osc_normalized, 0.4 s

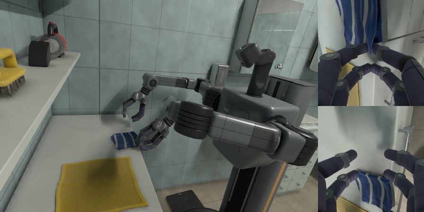R 488 -495 948, 47 0 -88, -88 0 -47, 49, tips 22 -34 176, 22 34 176, -22 35 176, -22 -34 176. L 454 -250 886, 70 -1 -71, -71 0 -70, 0, tips 22 6 177, 22 -13 177, -22 -5 177, -22 7 176. Camera 690 588 1445, -32 -88 -35, -95 30 11

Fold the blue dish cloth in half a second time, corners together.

[0.000, 0.000, 0.000, 0.000, 0.000, 0.000, 0.34, 0.000, 0.000, 0.000, 0.000, 0.000, 0.000, 0.000, 0.000, 0.000, 0.000, 0.000, 0.000, 0.039, -0.046, 0.164, 0.007, 0.040, 0.000, 1.00, 0.000, 0.000, 0.000, 0.000, 0.000, 0.000, 0.000, 0.000, 0.000, 0.000, 0.000, 0.000]
